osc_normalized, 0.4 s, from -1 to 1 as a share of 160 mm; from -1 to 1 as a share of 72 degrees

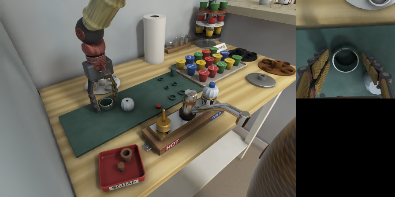R 704 278 41, 0 0 -100, -2 -100 0, 71. Camera 174 451 471, 63 -46 -62, -60 -80 -2

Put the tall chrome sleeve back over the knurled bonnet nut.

[-0.002, -0.007, -0.004, 0.000, 0.000, 0.000, 0.24]
